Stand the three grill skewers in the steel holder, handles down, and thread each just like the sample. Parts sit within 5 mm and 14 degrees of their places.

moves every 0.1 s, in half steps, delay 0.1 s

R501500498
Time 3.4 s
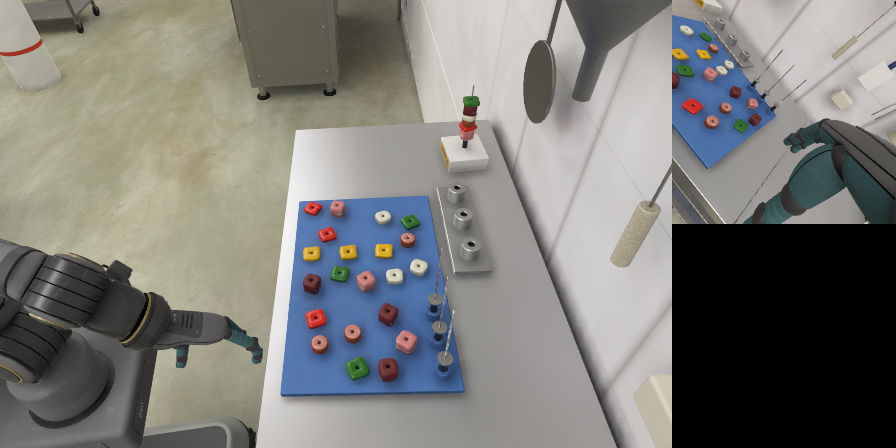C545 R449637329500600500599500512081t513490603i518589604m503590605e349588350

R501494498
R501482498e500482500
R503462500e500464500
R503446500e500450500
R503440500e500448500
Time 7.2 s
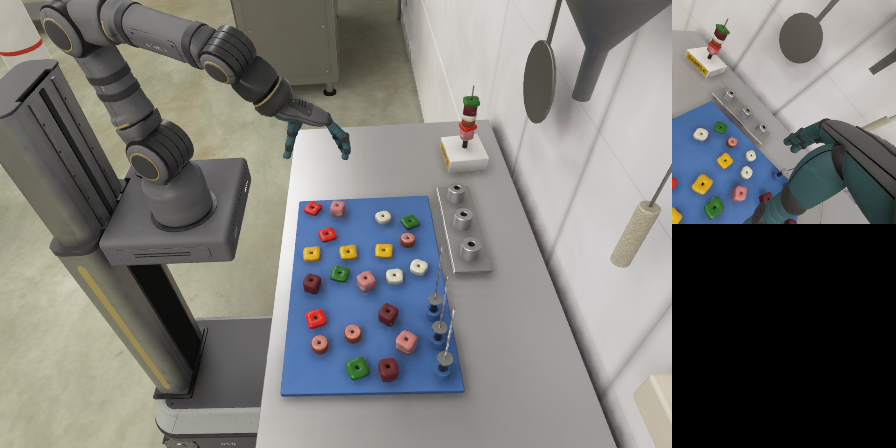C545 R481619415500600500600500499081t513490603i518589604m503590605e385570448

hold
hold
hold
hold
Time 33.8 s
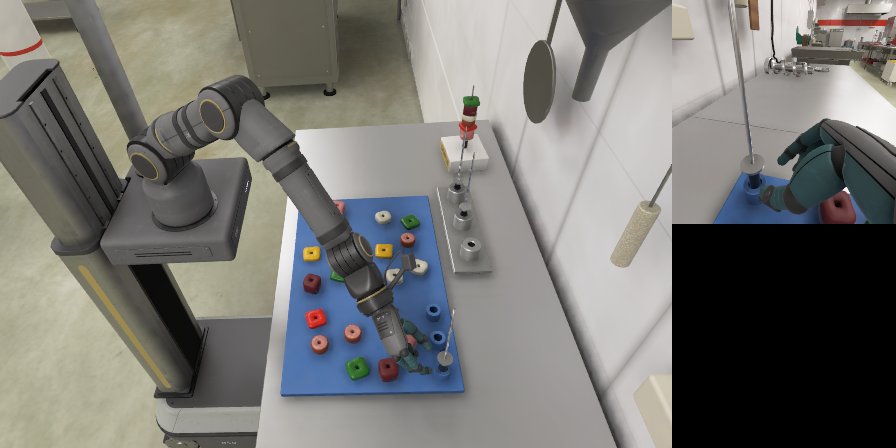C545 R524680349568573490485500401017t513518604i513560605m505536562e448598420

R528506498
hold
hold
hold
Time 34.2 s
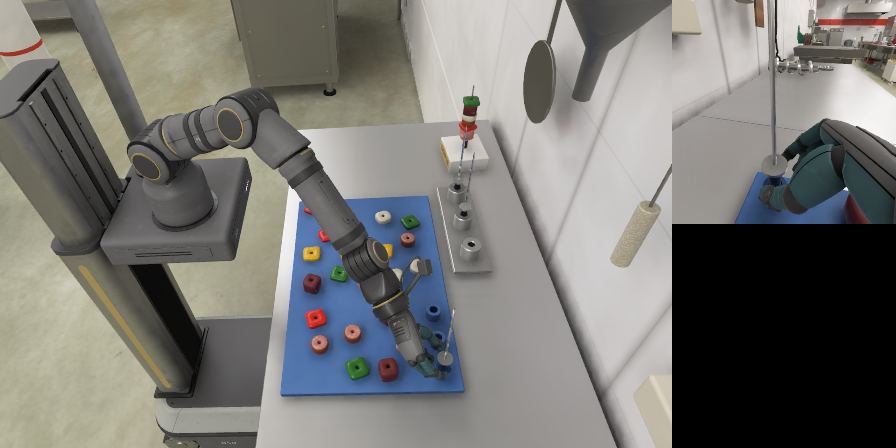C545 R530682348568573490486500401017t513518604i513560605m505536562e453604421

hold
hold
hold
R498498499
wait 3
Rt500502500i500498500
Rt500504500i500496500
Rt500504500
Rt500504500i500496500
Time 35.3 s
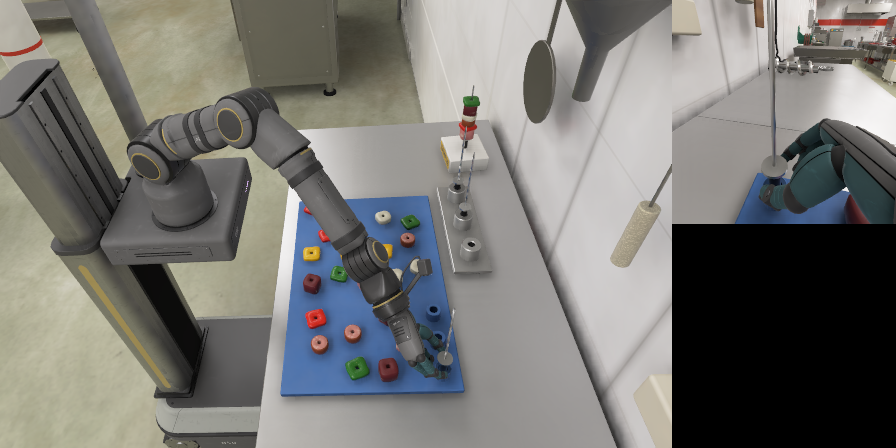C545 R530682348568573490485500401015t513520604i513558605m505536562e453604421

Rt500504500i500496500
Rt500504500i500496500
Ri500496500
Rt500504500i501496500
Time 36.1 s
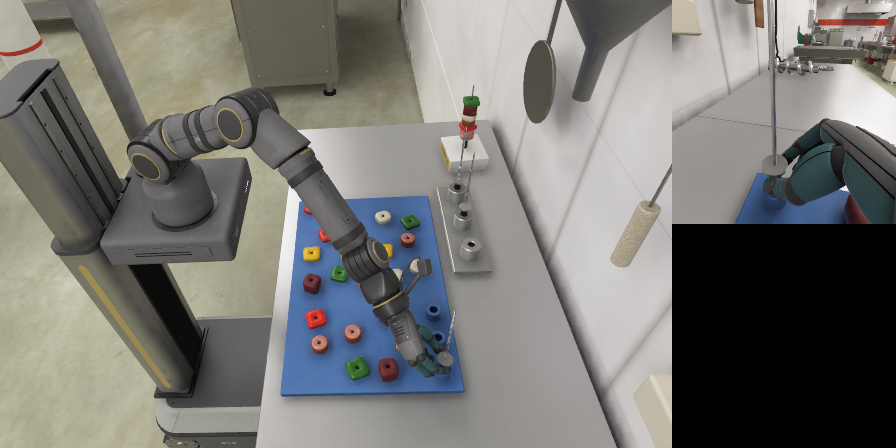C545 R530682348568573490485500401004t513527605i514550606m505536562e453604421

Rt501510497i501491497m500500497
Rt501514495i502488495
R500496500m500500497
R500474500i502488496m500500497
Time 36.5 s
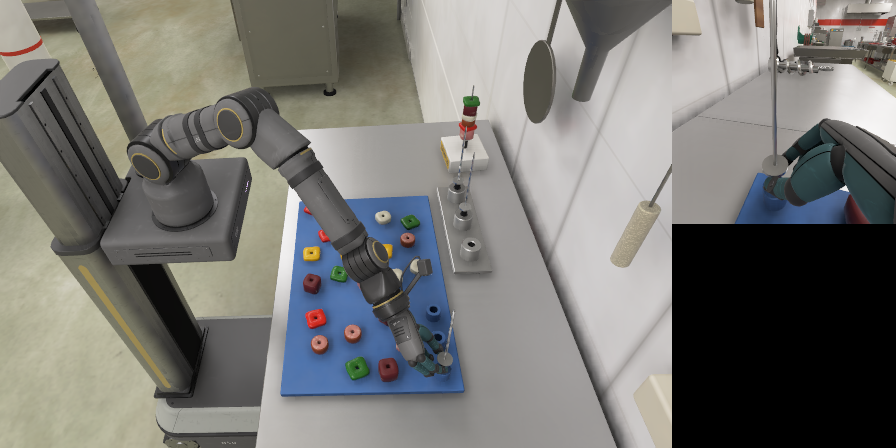C545 R530682348568573490485500401002t513528604i513549605m505536560e453604421

R500450503
R506432518m500500497
R513432540i502487495
R527450573
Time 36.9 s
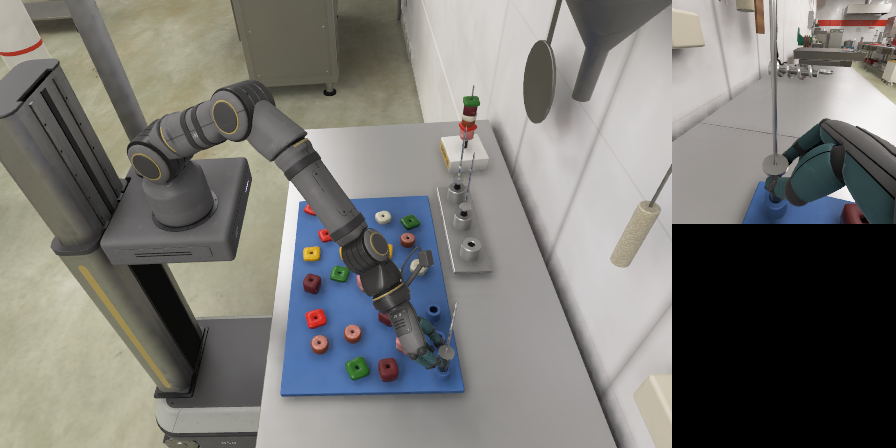C545 R530675349568573490485500401001t513529604i513549605m505537557e451600423

R538472603500498500500t502512496m500500498
R546490622
R549494628500496500500
R549494628m500501498
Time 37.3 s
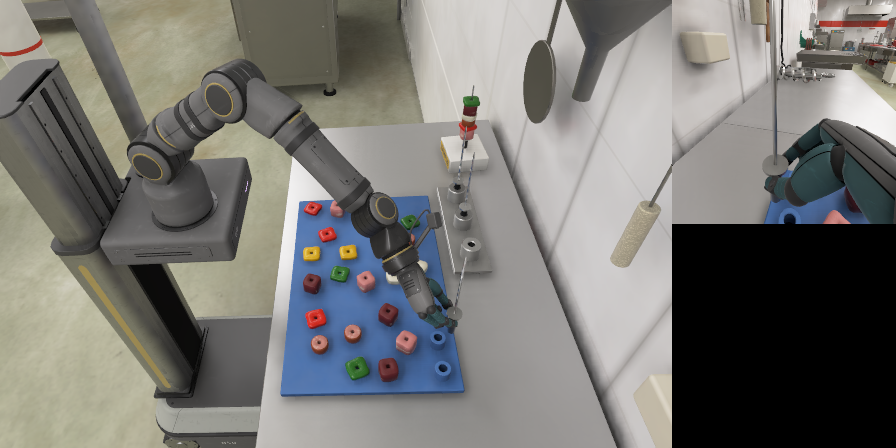C545 R536669365568573491486500401002t513529604i513549605m505537555e449594429

R549494628500496500500
R549494628500494500500
R548496627500494500500
R548496627500492500500
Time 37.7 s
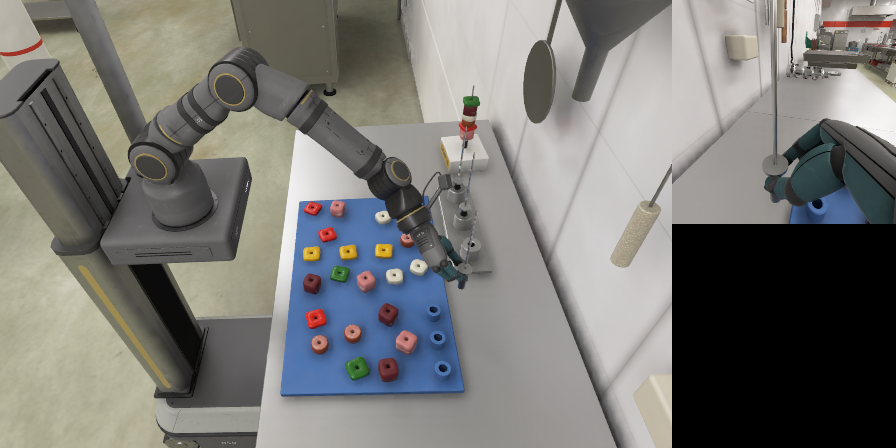C545 R544668387568573492488500401002t513529604i513549605m505538553e450593436

R547496624500492500500
R540494607500492500500
R533496585
R520496551
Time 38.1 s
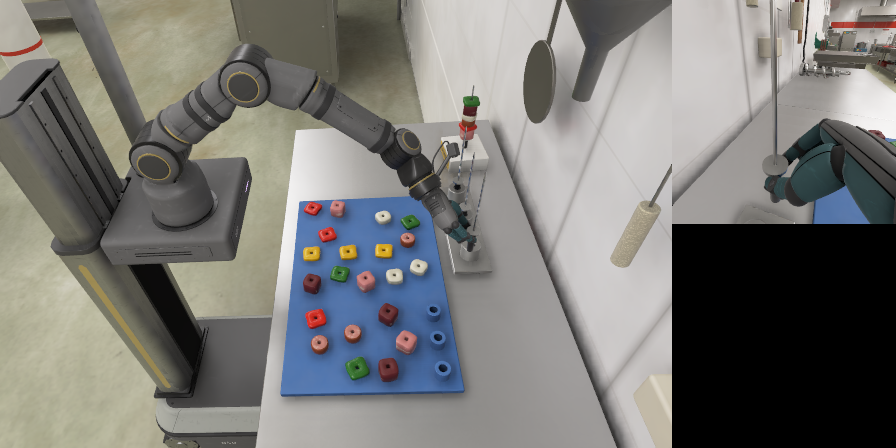C545 R552667409568573495493500400002t513529604i513549605m505538553e452596443

hold
hold
R501498498500498500500
hold
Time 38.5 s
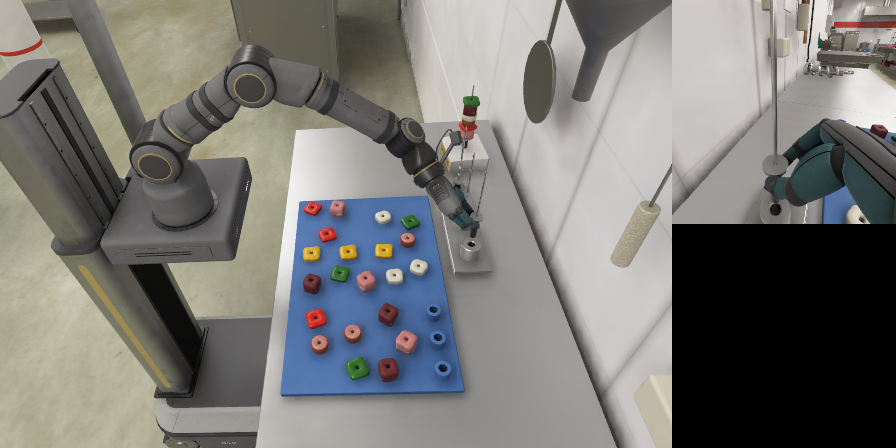C545 R555667416569573496494500400002t513529604i513549605m505538553e453597445

hold
R500510497503500500500
R501520496e506510505
R501528496504500501500
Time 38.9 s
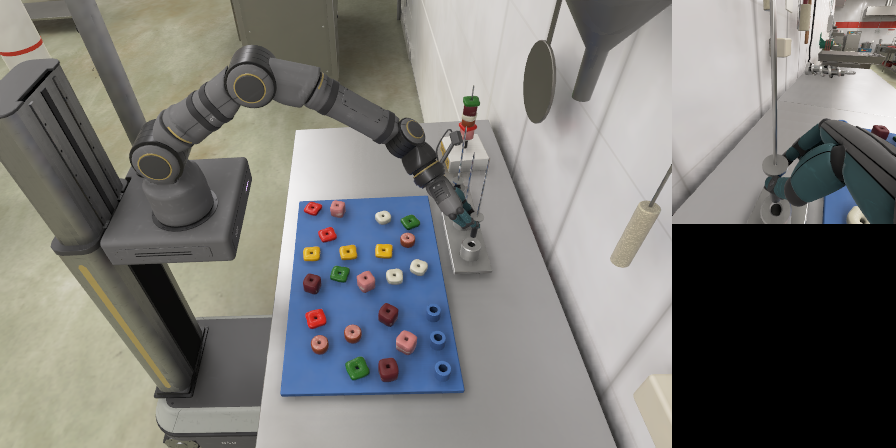C545 R555667416569573496495500400002t513529604i513549605m505538553e453597444

R503526497502500501500
R500526497
R498524499
R500528500
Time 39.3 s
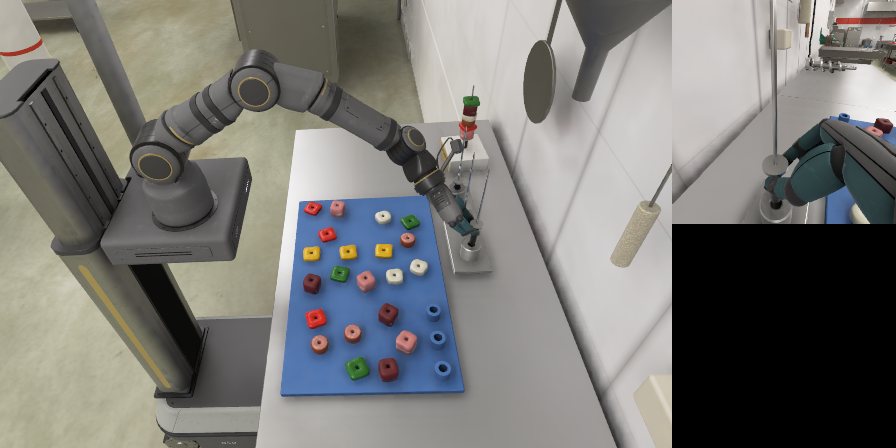C545 R555672415568573497494502400002t513529604i513549605m505538553e455600445

R500534500
R501536498
R500536497
R500526497
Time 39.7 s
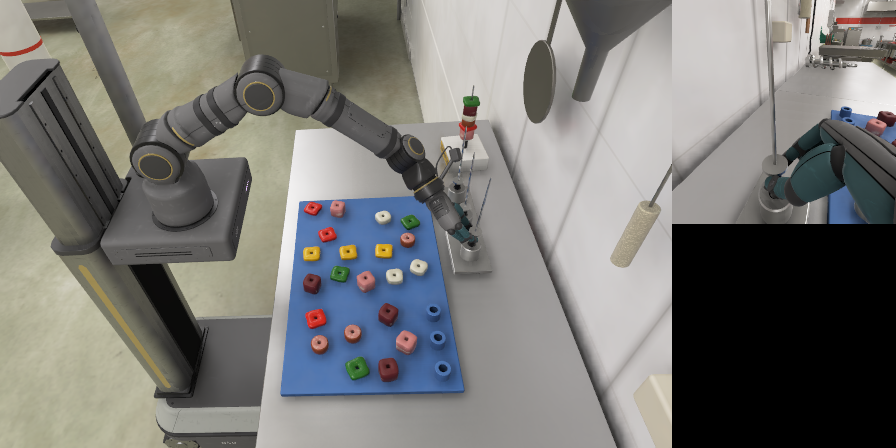C545 R555677415568573497494502400002t513529604i513549605m505538553e457603445

R500520497
hold
hold
R500502497
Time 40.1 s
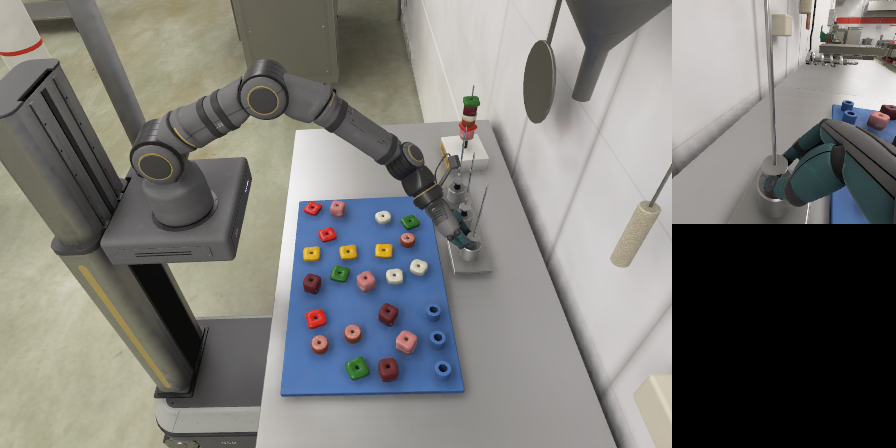C545 R555681415568573497495501400002t513528604i513548605m505538553e458605446

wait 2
Rt501510497i502491497
R500500497t500503499i500497499
Rt500499500i500501500
Rt500499500
Rt500499500i500502500
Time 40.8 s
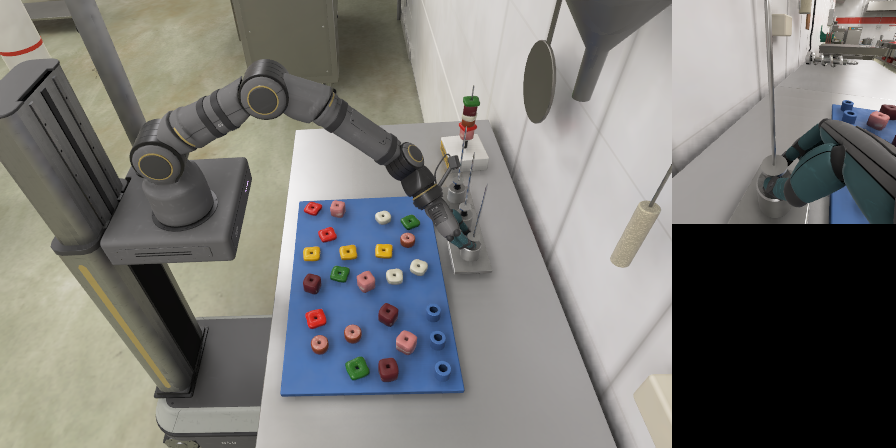C545 R555681415568573497494501400004t513527604i513549605m505538553e458605446

Rt500498500i500503500
Rt499495500i499508500m500500501
R494500498t499487500i499516500m500501503
R473498501t499485500i499517500m500499506
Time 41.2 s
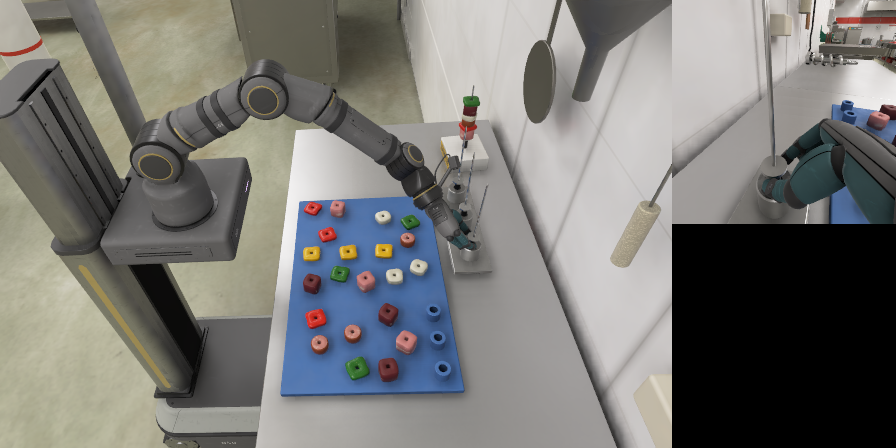C545 R555681415568573497494501400008t514524604i513552605m505538553e458605446

R447496507500502500500t499485499i500512500m500500505
R419488521500506500500t499495500i500503500m500500505
R403482534500510500500t500501500m500499504
R393480549500516500500t500504500i500498500m500499503
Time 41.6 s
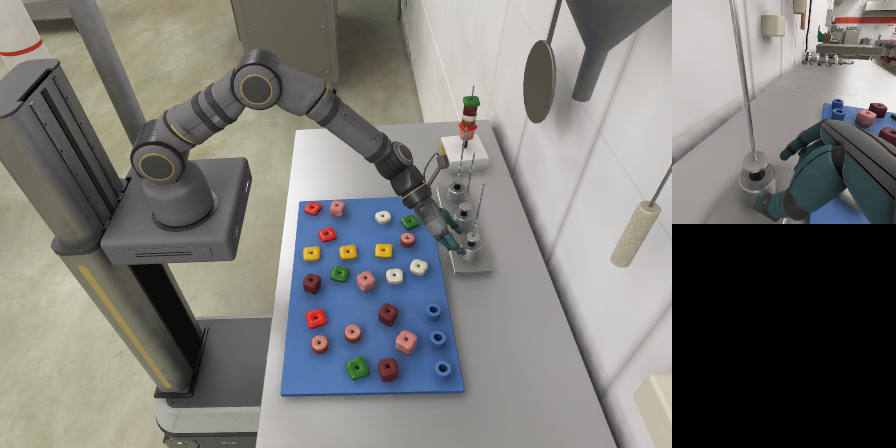C545 R548681416568573496493502400030t513509604i513567605m505538559e454599448

R391480557499520502500t500503500
R389482563499520502500
R389484566499520502500
R389488566499518502500
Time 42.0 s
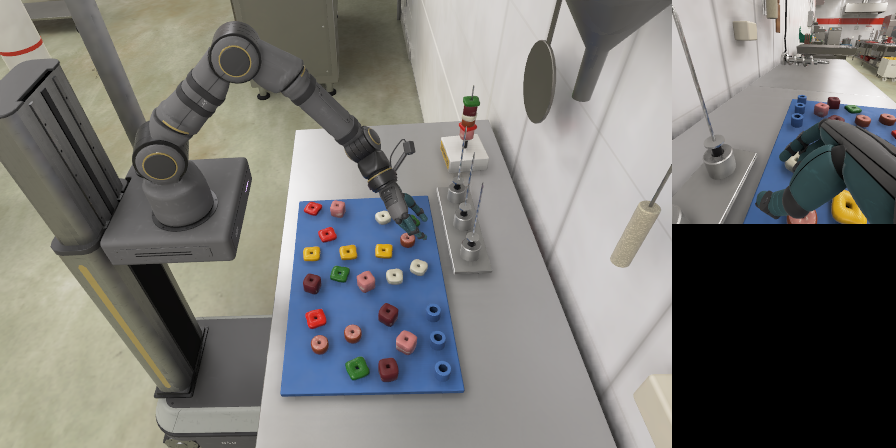C545 R529677425568573489483501401026t513513604i513566605m505536562e445588454

R389492566499516502500
R389496566499514502500
R389500566499512502500
R389504566499510502500
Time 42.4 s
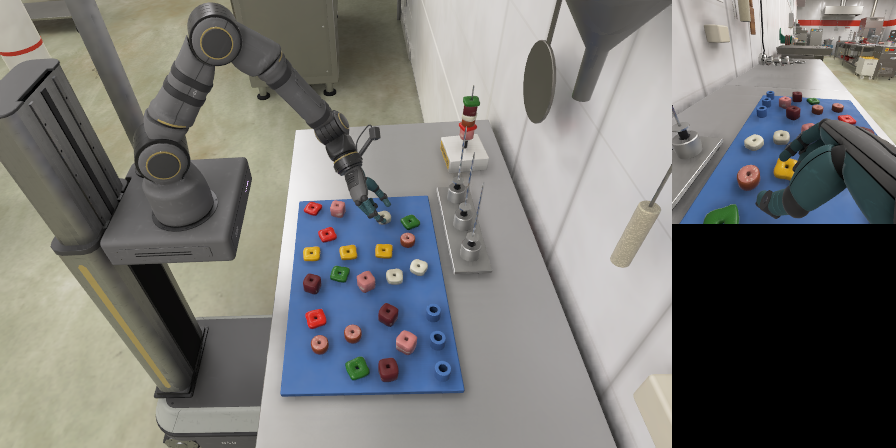C545 R509676437566573483474501403025t513513604i513565605m505536562e436582457

R388506565500508503500
R389510563502508501500
R393514562
R408516553499504502500
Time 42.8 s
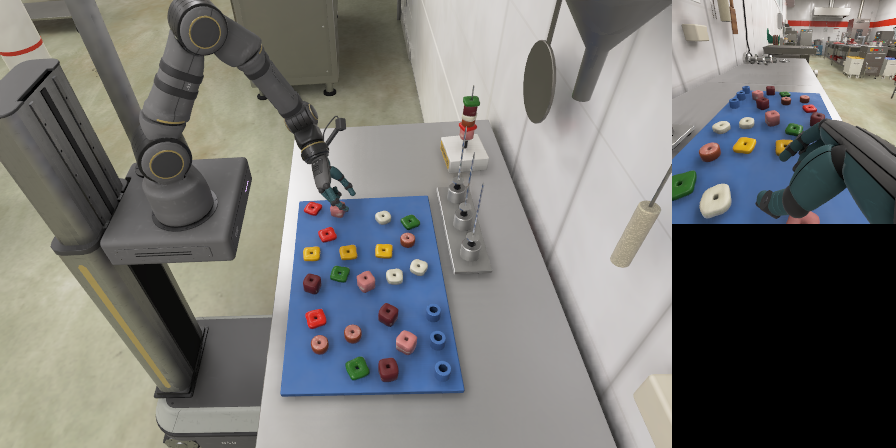C545 R490676448565573479469501405025t513513604i513565605m505536562e430578461

R427514543e482500527
R455508525
hold
hold
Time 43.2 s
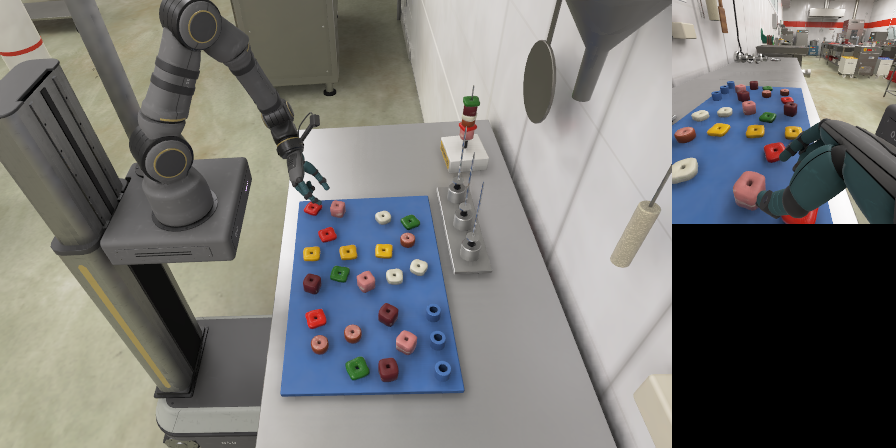C545 R476679456565573478468500405025t513513604i513565605m505536562e426578465

hold
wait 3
R503500500
hold
hold
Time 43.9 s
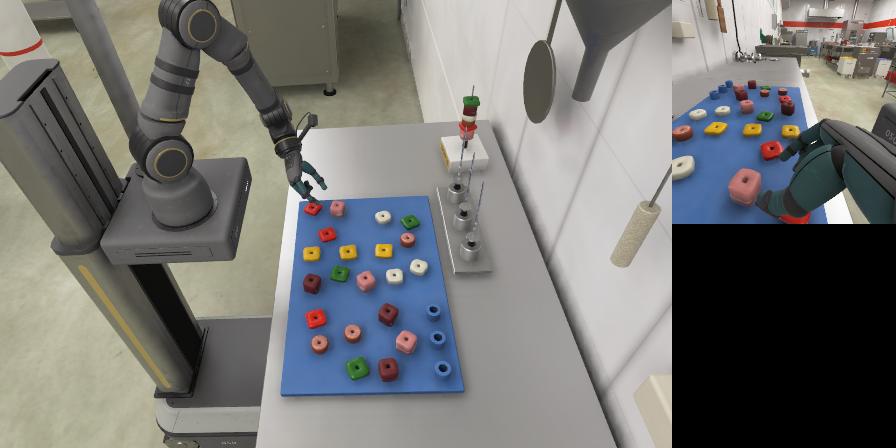C545 R475679457564573478467500405025t513513604i513565605m505536562e426578465

hold
R518512491501498498500
R533524486501496498500
R544536482500494500500
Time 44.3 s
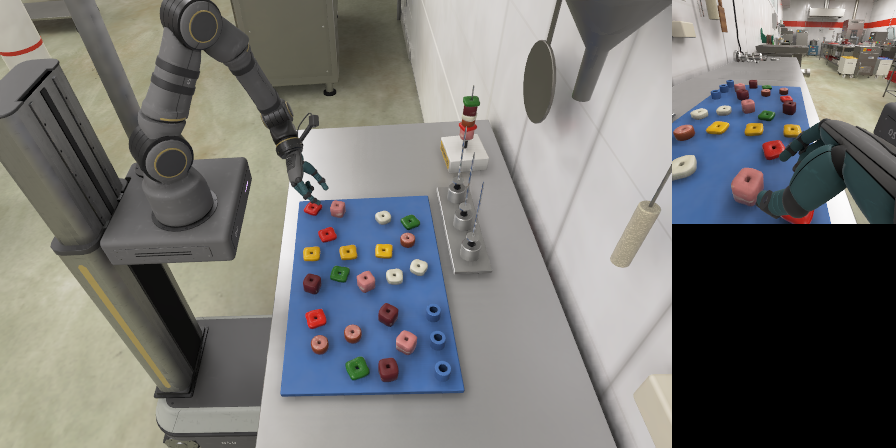C545 R477680456565573478468500405025t513513604i513565605m505536562e427578465

R543542484500494500500
R534542487
R523536491
R512524495
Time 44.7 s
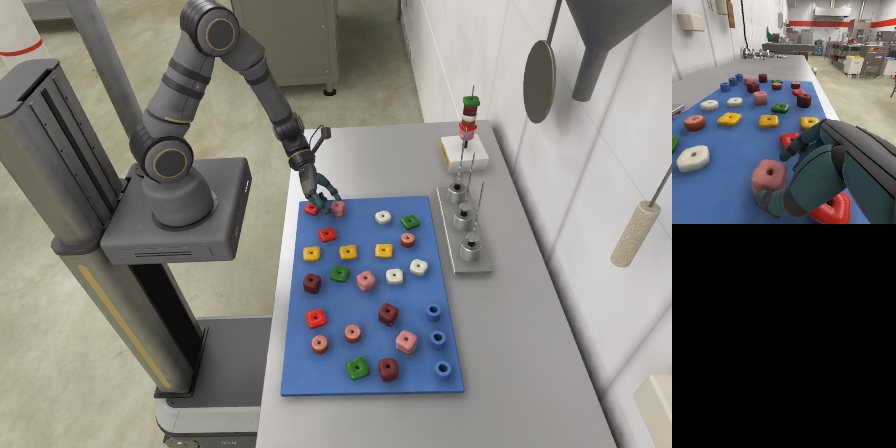C545 R484687454565573480471500404025t513513604i513565605m505536562e433583468

hold
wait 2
Rt500502500i500498500
Rt500504500i500495500
Rt500504500
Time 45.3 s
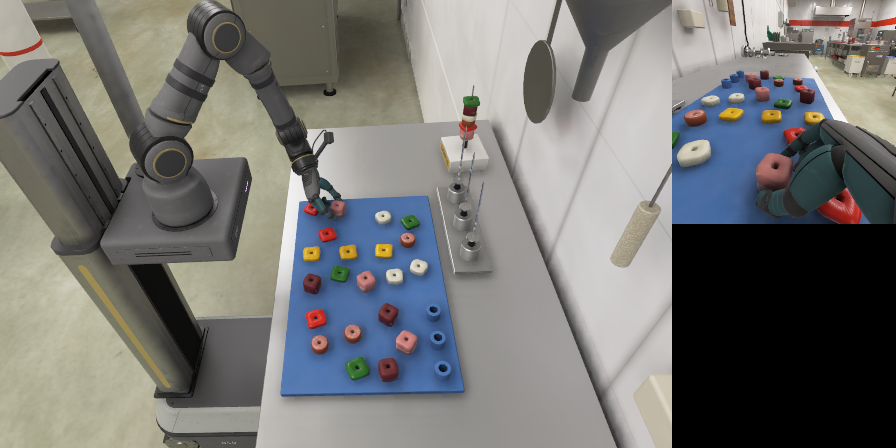C545 R485689453566573480471500404025t513513604i513565605m505536562e435585469

Rt500504500i500496500
Rt500504500i500496500
Ri500496500
Rt500499500i500501500
Rt500503500i500497500
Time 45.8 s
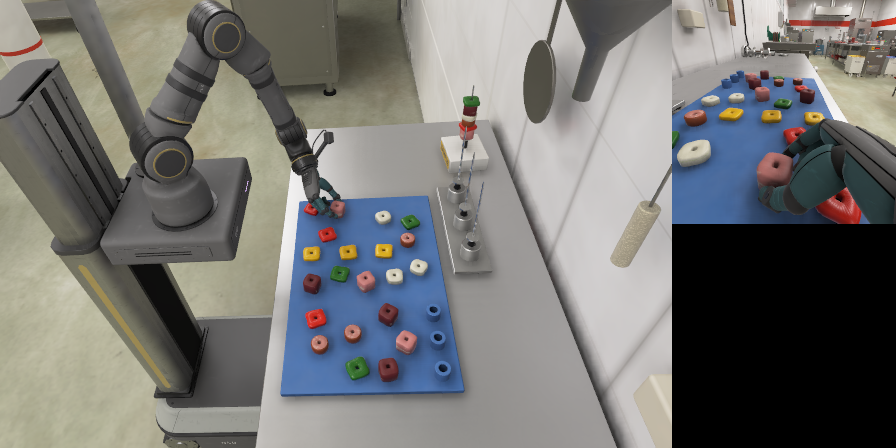C545 R484689454566573480471500404018t513518604i513560605m505536562e435585469

Rt501508499i501493499m500500497
hold
R501494498t500509498i501491498
R506470500m500500497
R514442499500498500500
